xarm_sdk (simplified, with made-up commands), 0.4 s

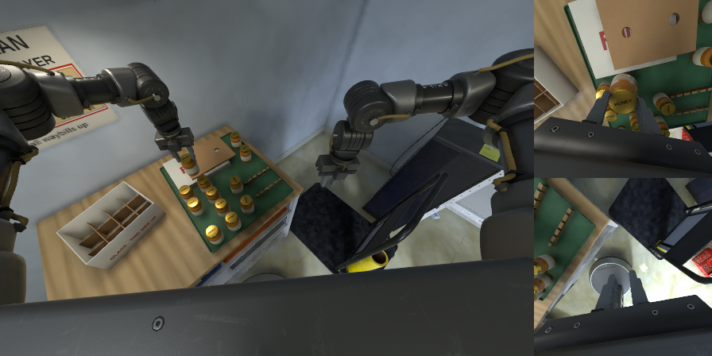R 441 -239 222, 0 0 -100, 0 -100 0, 22. L 606 270 210, 0 0 -100, 15 -99 0, 45. Base. Head -5 55. Camera 123 -5 728, 57 -5 -82, -8 -100 0
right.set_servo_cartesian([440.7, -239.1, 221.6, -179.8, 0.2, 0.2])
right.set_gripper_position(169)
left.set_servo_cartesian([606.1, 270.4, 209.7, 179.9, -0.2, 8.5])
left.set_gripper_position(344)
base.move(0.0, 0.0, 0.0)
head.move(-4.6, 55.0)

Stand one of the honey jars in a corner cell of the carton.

right.set_servo_cartesian([440.4, -239.7, 221.6, -179.8, 0.2, 0.2])
left.set_servo_cartesian([583.4, 370.2, 209.8, 180.0, -0.2, 8.5])
left.set_gripper_position(262)
base.move(0.1, 0.0, 0.0)
